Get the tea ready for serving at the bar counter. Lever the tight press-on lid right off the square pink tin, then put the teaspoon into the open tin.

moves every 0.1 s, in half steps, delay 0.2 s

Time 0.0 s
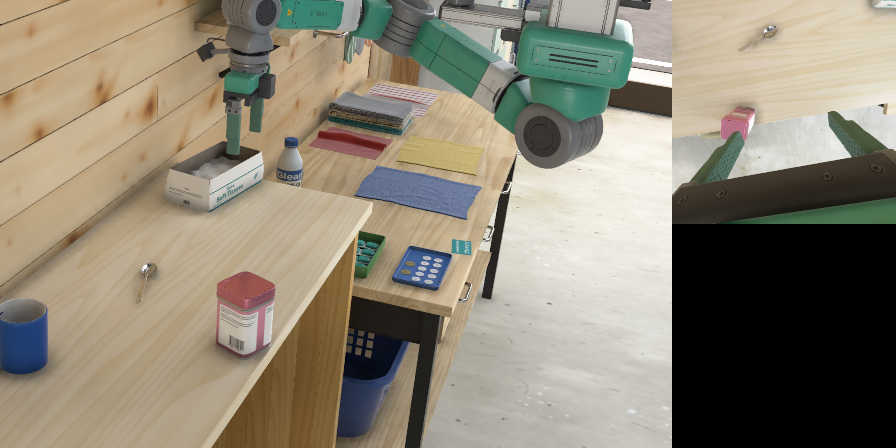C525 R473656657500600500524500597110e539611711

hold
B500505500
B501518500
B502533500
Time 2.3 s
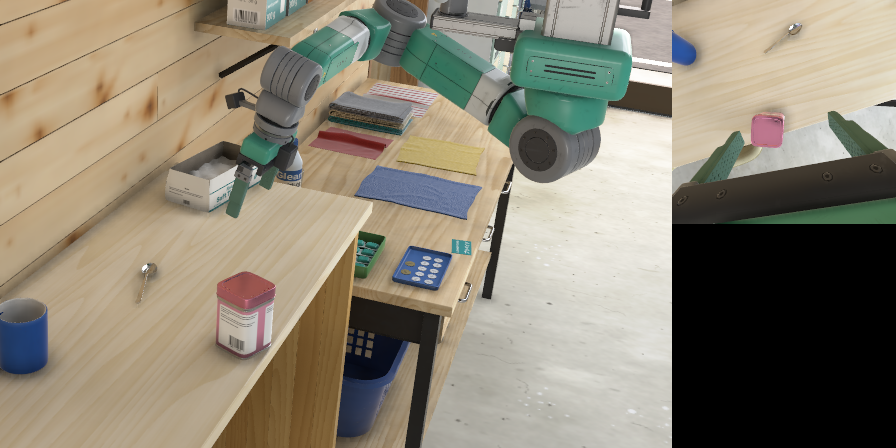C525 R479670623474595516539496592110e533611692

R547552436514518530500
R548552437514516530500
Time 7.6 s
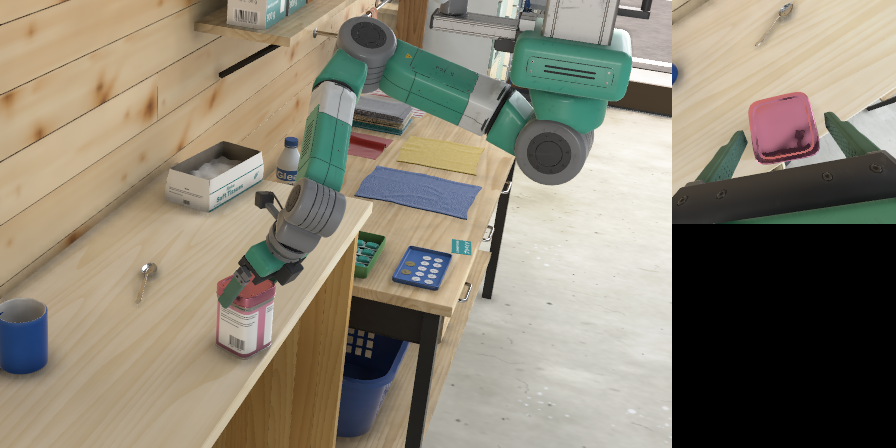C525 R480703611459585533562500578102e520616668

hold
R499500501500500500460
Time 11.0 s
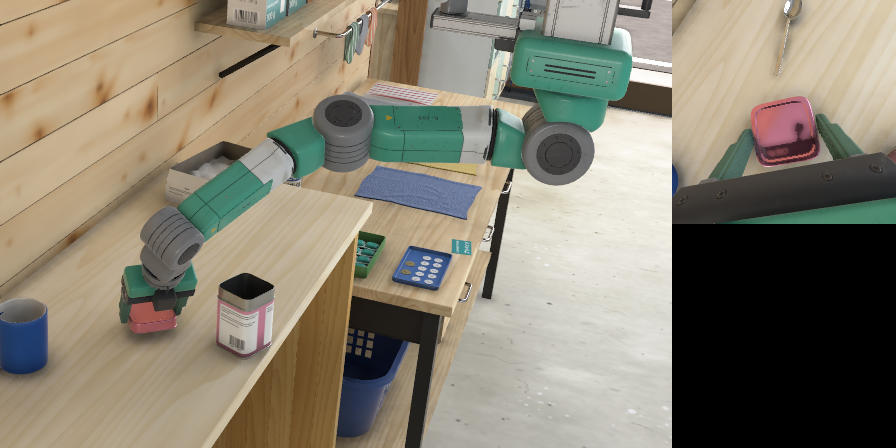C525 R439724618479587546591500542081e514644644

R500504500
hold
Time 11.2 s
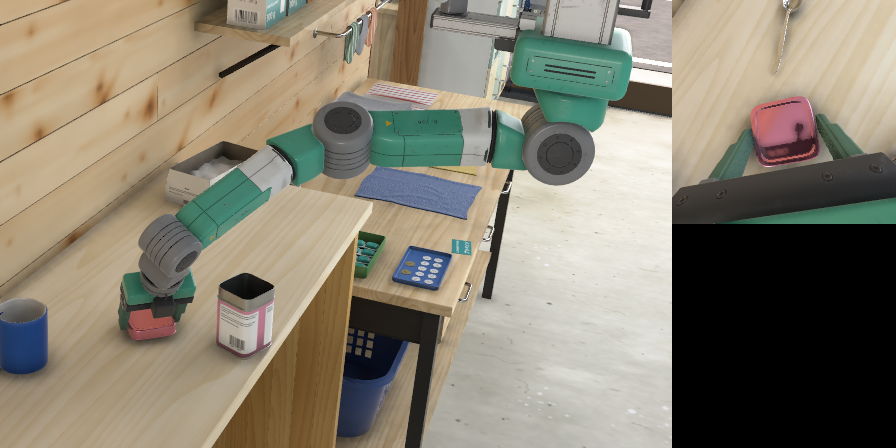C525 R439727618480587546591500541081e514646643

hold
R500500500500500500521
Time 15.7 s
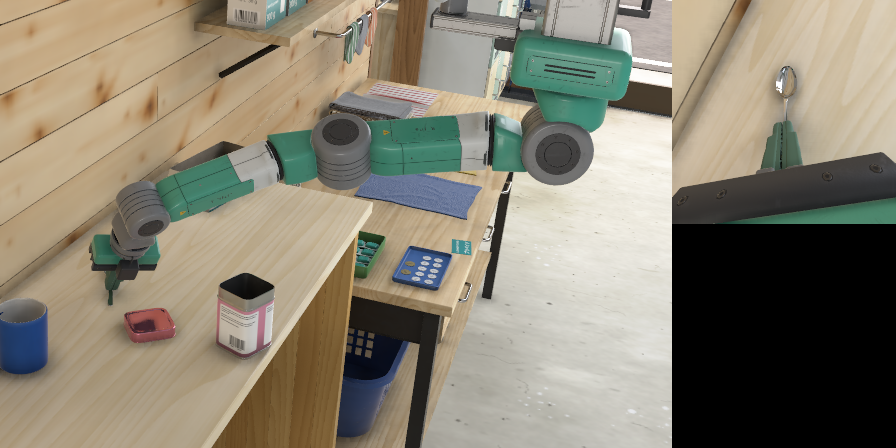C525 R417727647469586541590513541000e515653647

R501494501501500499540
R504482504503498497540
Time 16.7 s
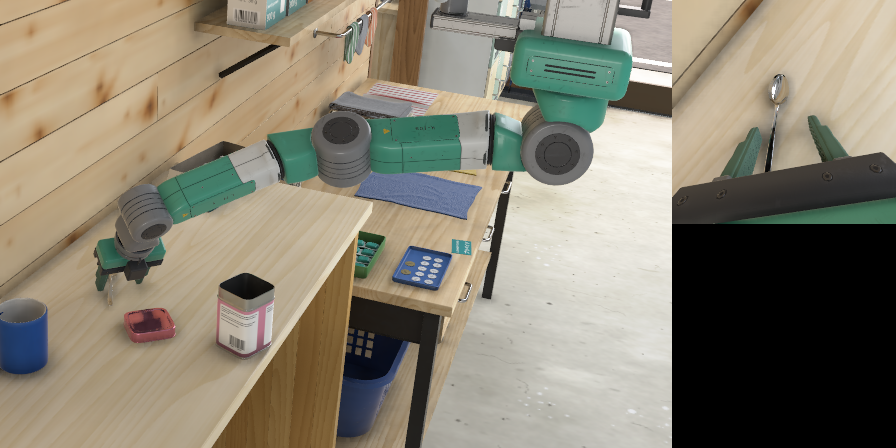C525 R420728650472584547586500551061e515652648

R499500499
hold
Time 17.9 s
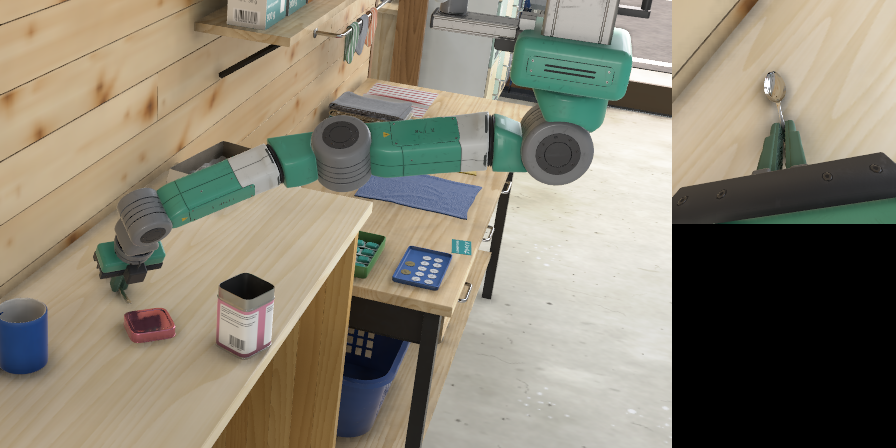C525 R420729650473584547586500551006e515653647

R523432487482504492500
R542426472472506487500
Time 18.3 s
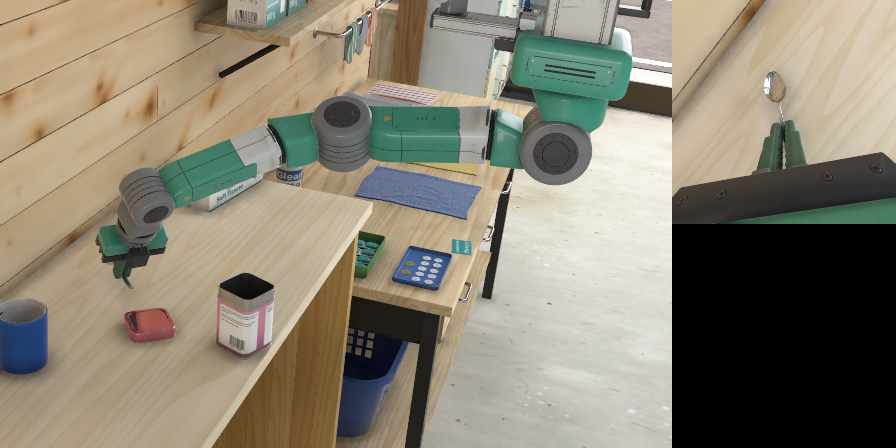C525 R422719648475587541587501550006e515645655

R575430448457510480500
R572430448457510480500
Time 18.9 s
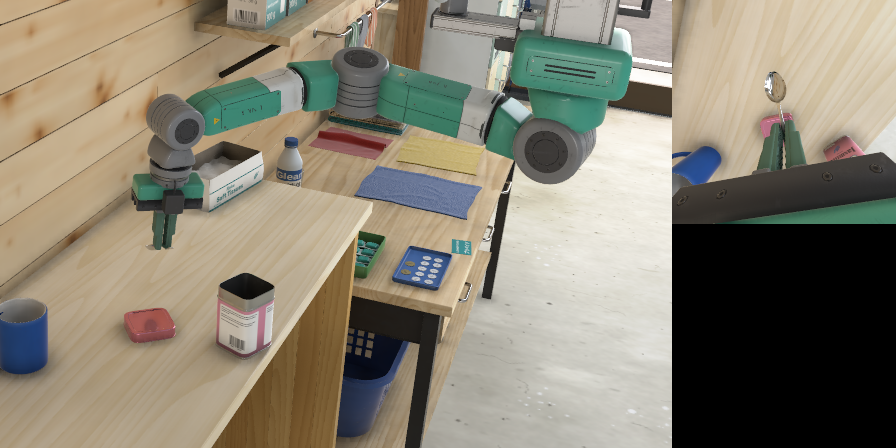C525 R444696632493600502592506539006e521630677

R576432444457508480500
R582448439457508480500
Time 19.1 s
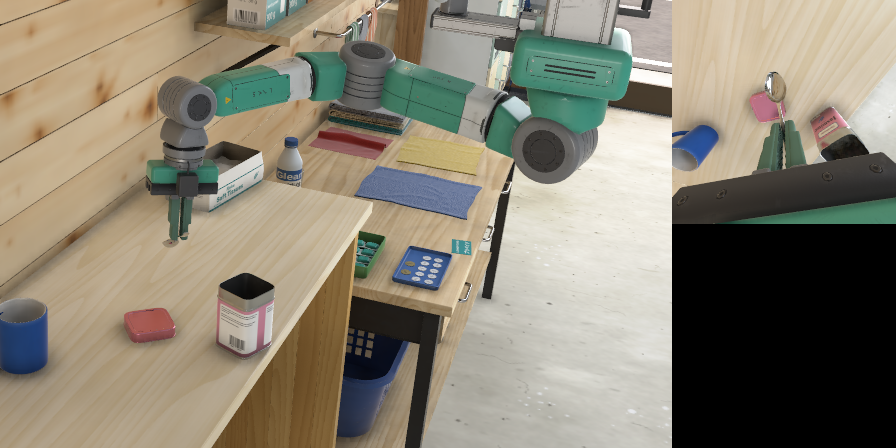C525 R451689627499599487594505535006e523629683

R588466436458510481500
R586486440463508483500
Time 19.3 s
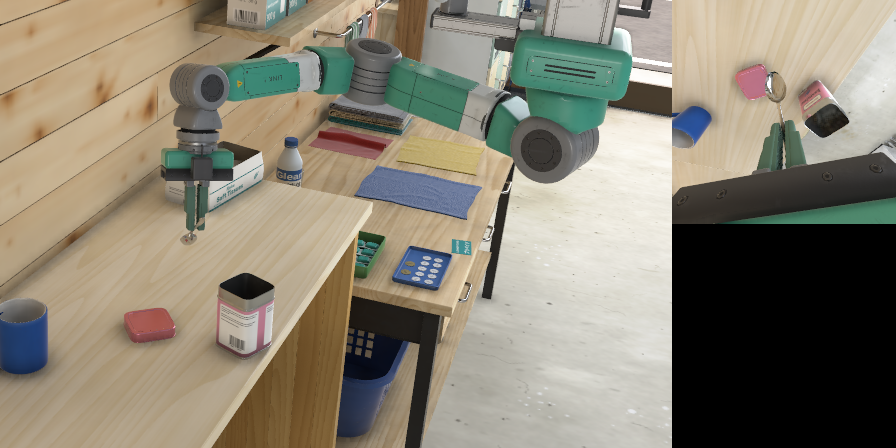C525 R459681621505596472595504531006e526629689

R578500446468506486500
R557504459476504489500
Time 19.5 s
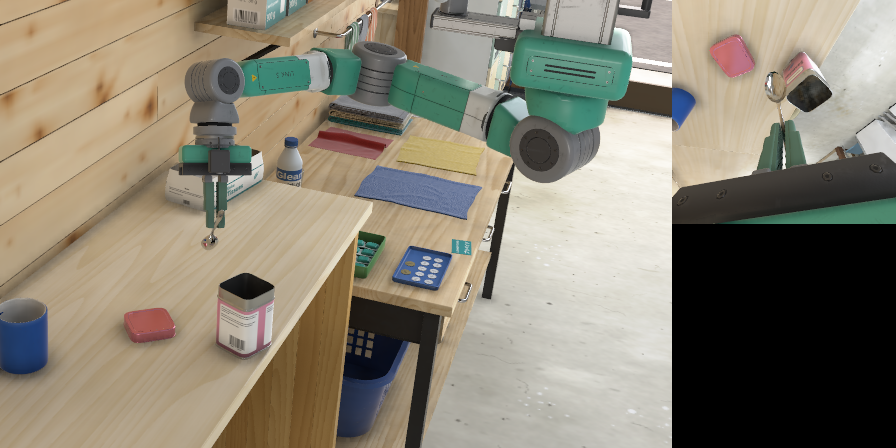C525 R468677614509590458596503527006e529632694

R535504476486502494500
R516502488492502497500
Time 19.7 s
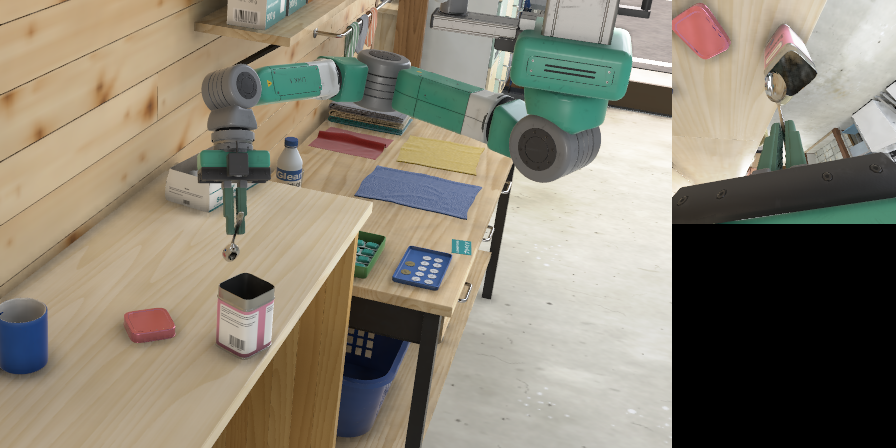C525 R476677608512584447597501525006e532636698

R506500495
hold
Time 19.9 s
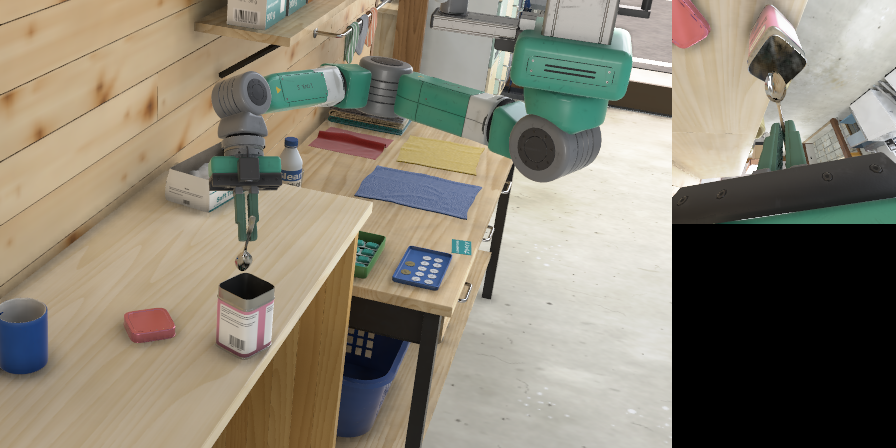C525 R480678605514581443597500524006e533639700

hold
R499512501
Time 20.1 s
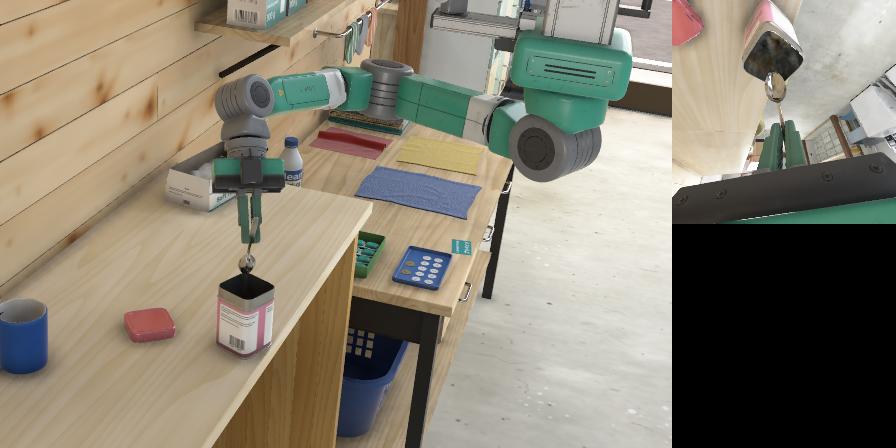C525 R481678605514580441597500523006e533640701

R500526503
R500546506
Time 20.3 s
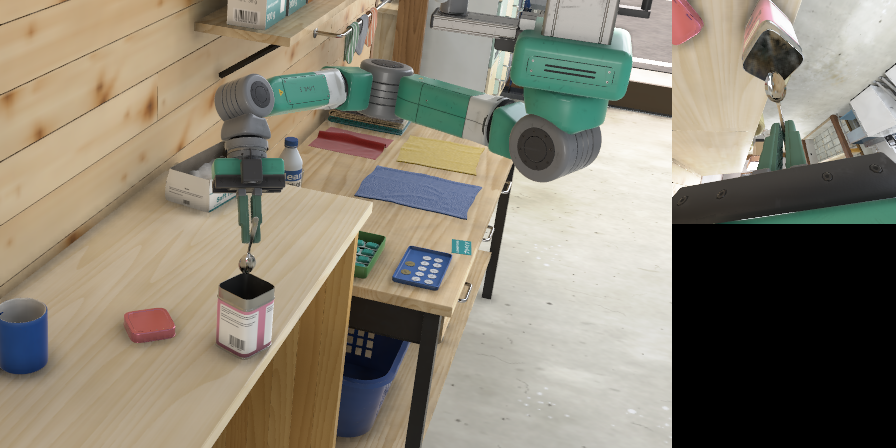C525 R481678605514580441597500523006e533640701

R498564507
R497576508
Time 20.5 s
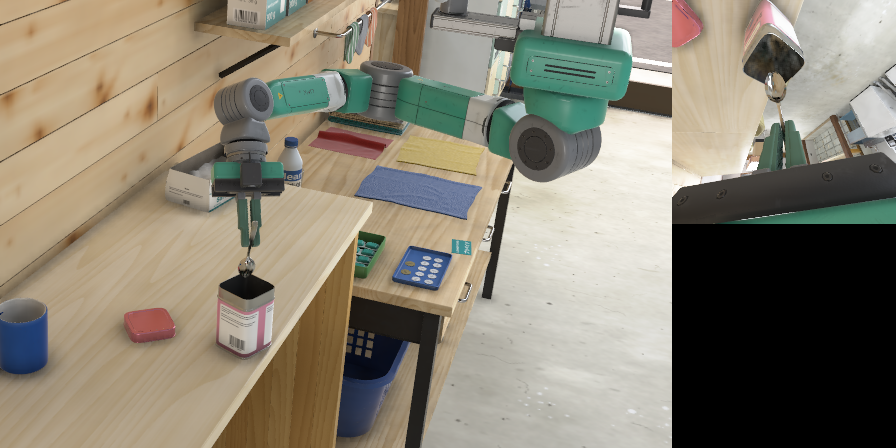C525 R481680605514580441597500523006e533641701

R497580508
R498576507
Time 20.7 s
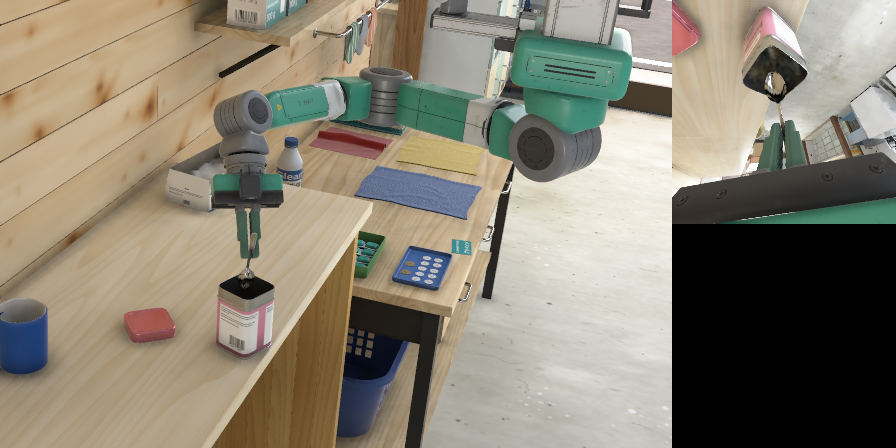C525 R481687606514580441597500523006e534645701

R498568507
R498552507
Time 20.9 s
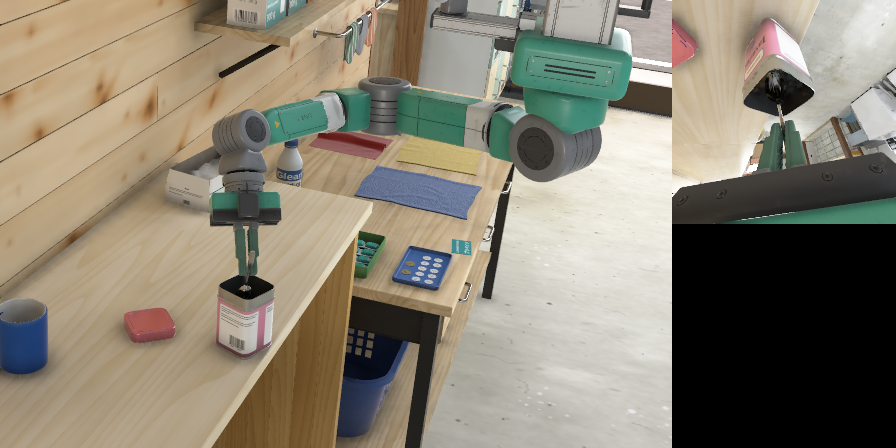C525 R481695607514580441597500523006e535650701

R498538504
R500526503
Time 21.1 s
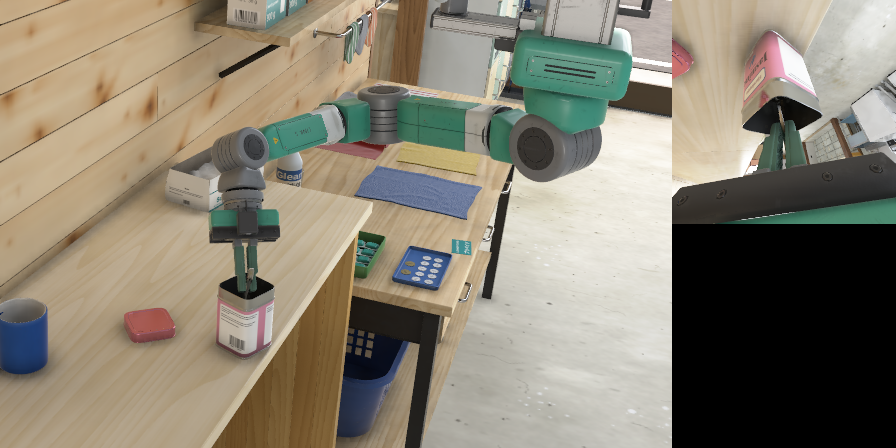C525 R480703607514580441597500523006e535654701

R500518503
R500510503
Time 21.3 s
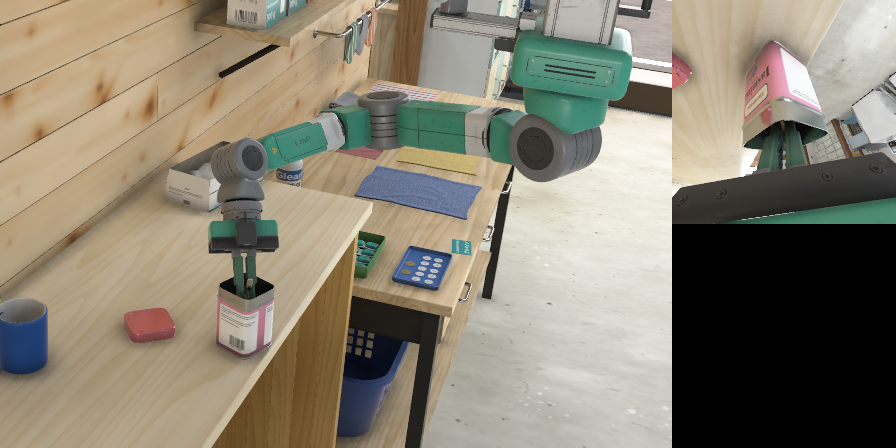C525 R480707608514580441597500523006e536656701

hold
hold
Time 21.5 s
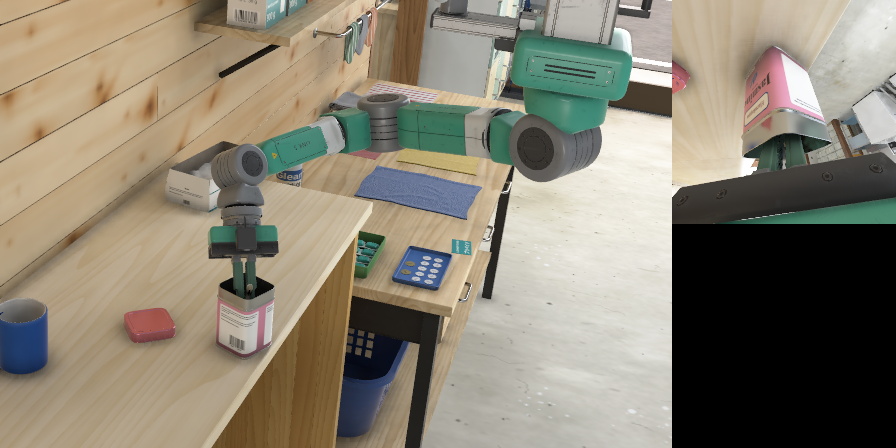C525 R480709608514580441597500523006e536657701

hold
R500500500500498500510
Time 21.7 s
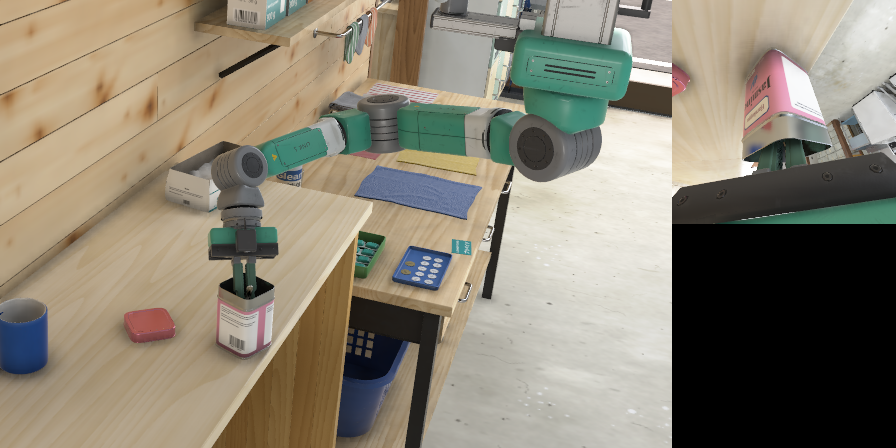C525 R480710608514580441597500523006e536657701

R500500500500498500509
R500500500500500500500
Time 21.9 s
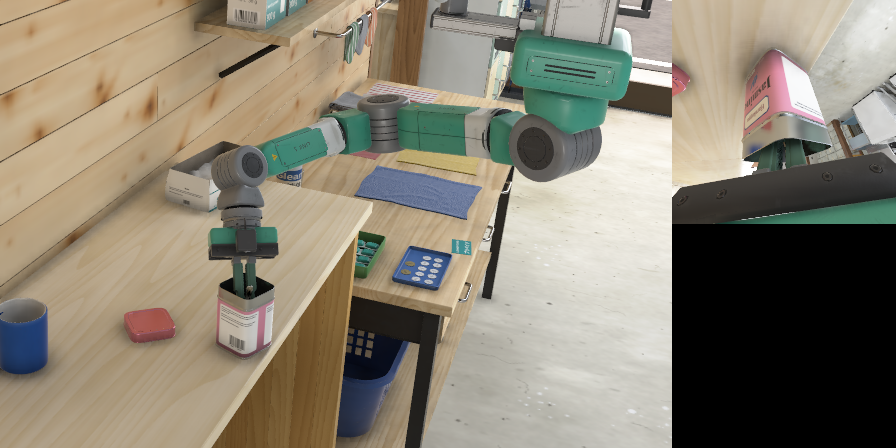C525 R480710608514580441597500523008e536657701

R500500500
R500494503
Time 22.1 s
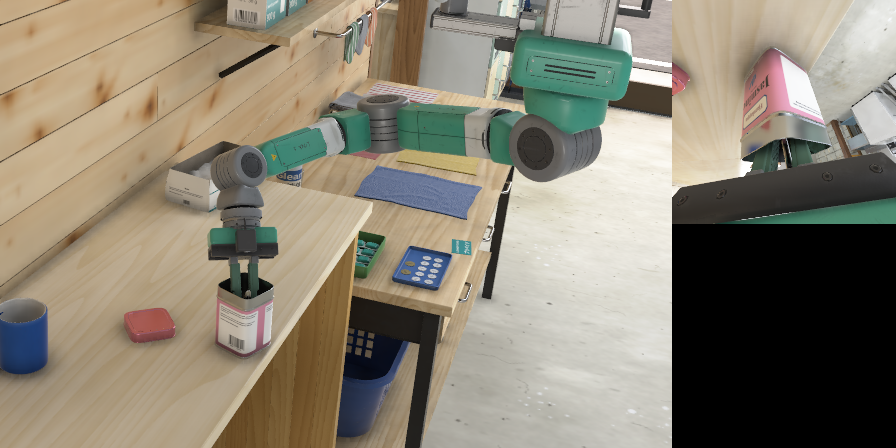C525 R480710608514580442597500524015e536657701

R497484508
R495468521
R491446535
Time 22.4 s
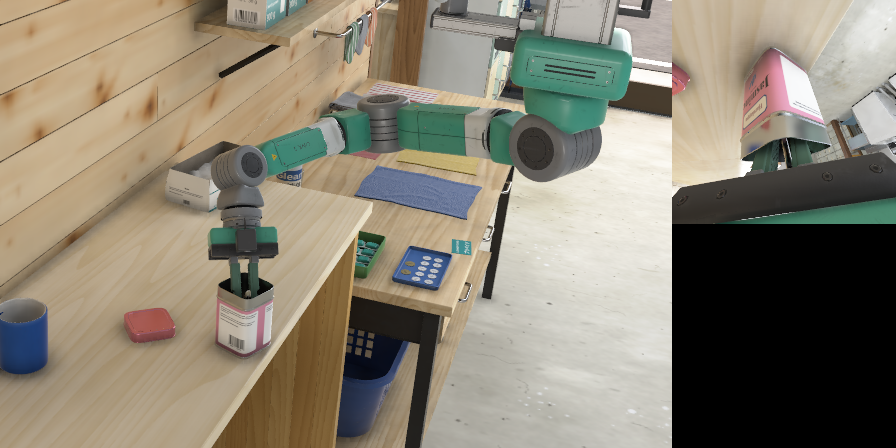C525 R480709608514580442597500524015e536657701

R488430546
R485420554
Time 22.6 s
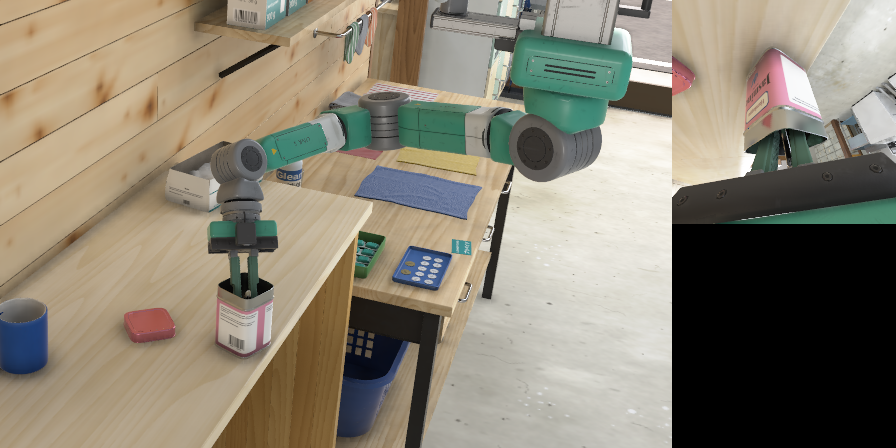C525 R480706610514580441597500523015e536655702

R486424556500500500540
R486430556500500500540
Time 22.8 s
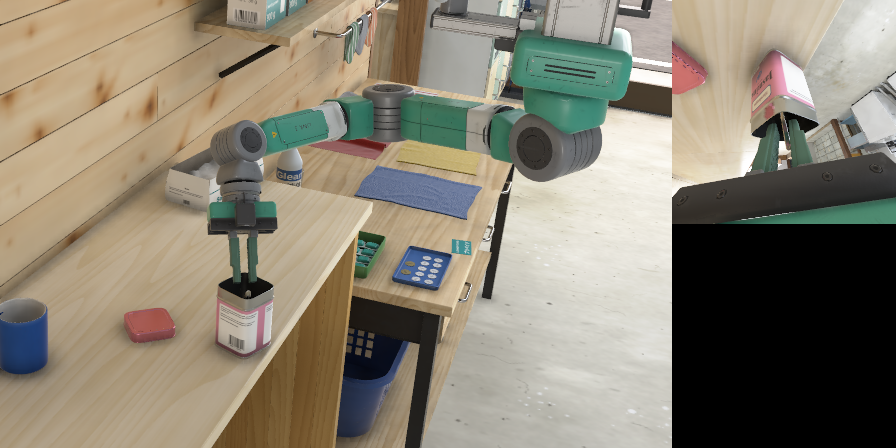C525 R479699615514580441597500523015e538652704

R488446546501500499540
R491462532501500499521
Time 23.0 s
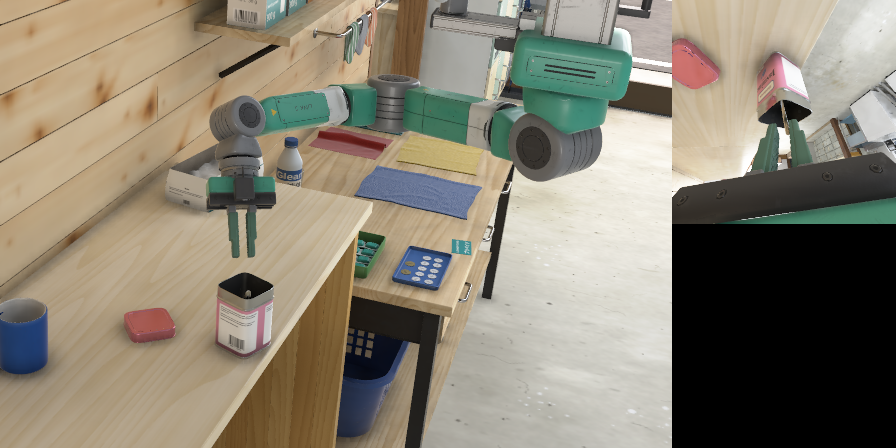C525 R477690621513580441597501523023e539647707

R496480517
hold
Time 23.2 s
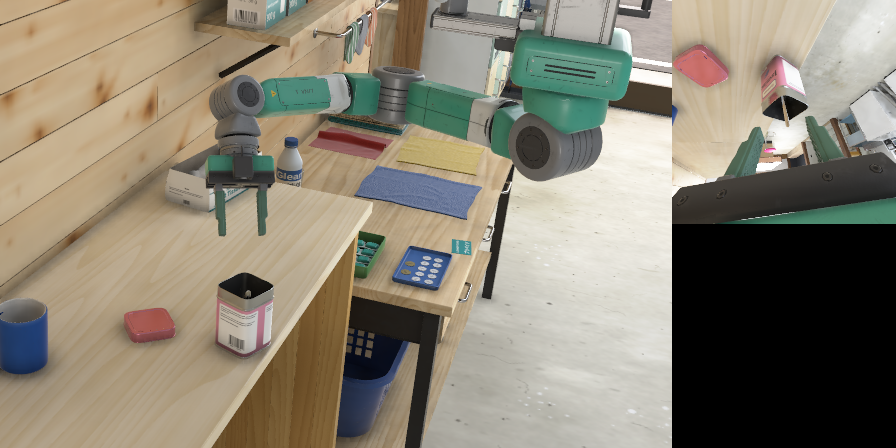C525 R476684627514580442597500523063e540644708

R499498501
hold
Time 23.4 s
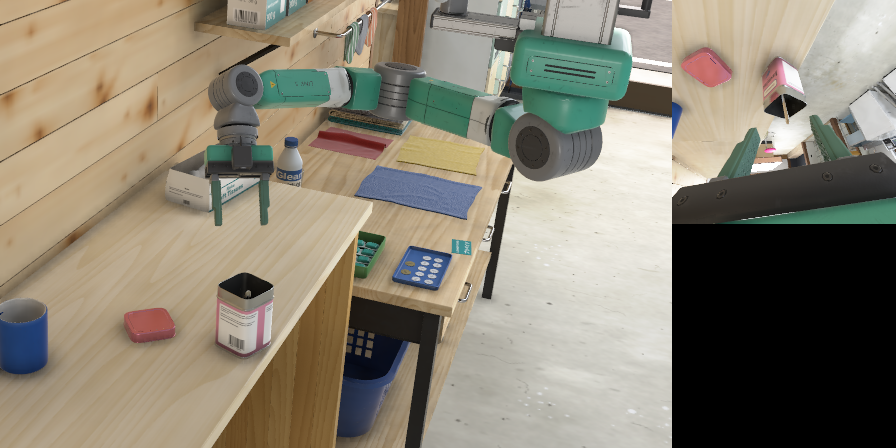C525 R475682629514580442597500523066e540643709

R500500500
hold
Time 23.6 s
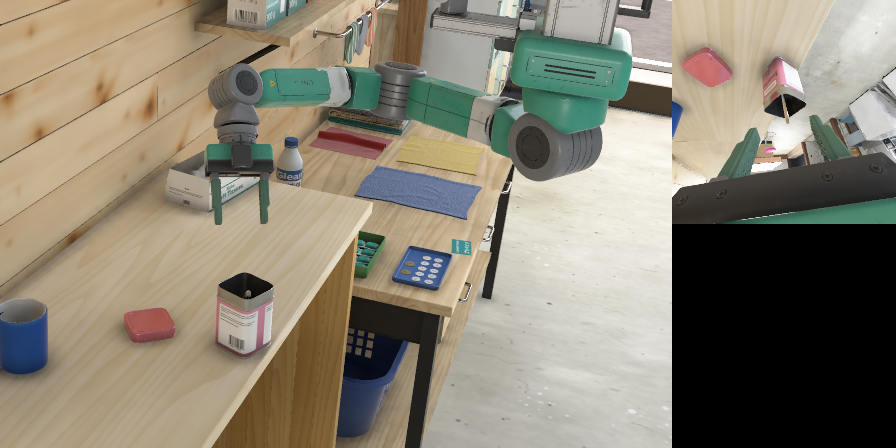C525 R475681629514580442597500523066e540643709

hold
hold
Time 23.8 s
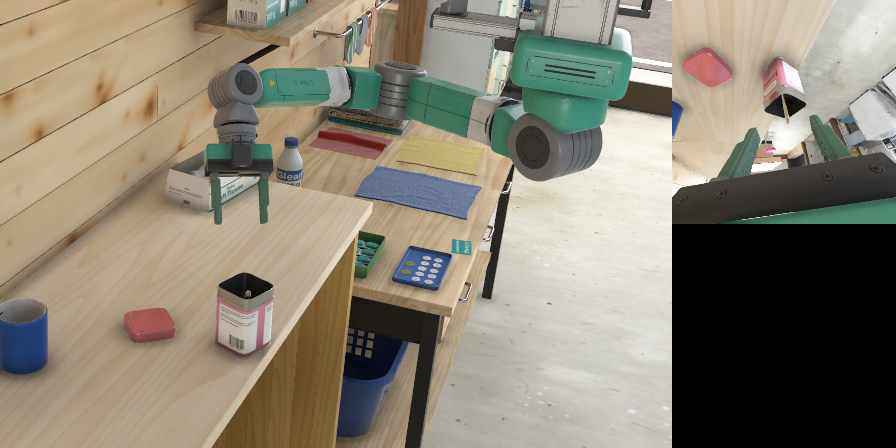C525 R475681629514580442597500523066e540643709

hold
hold
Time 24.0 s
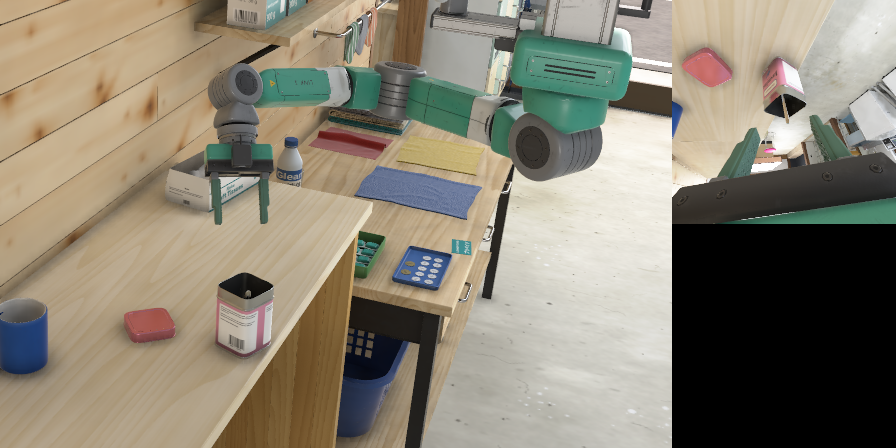C525 R475681629514580442597500523066e540643709

hold
hold
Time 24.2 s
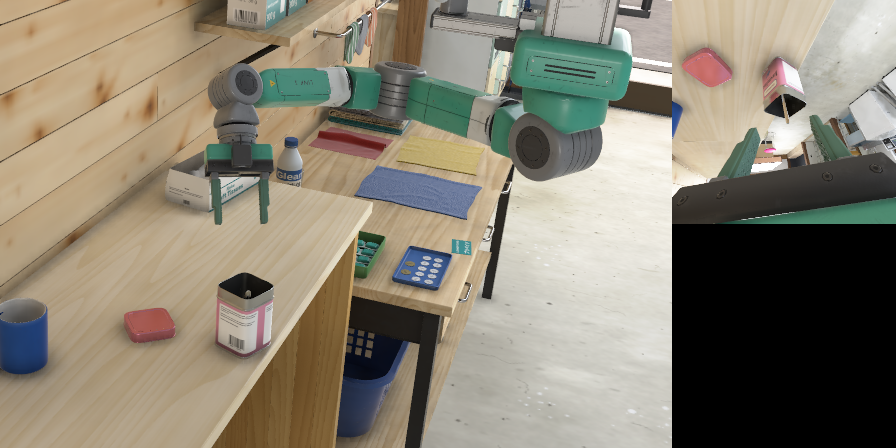C525 R475681629514580442597500523066e540643709

hold
hold
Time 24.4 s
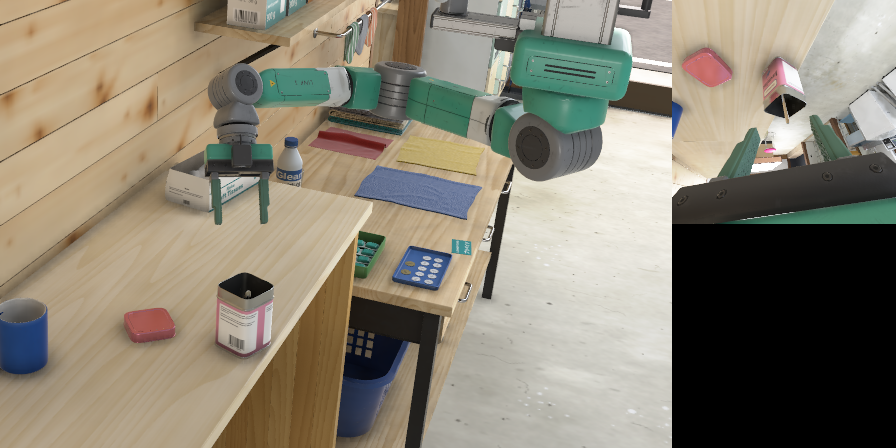C525 R475681629514580442597500523066e540643709

done
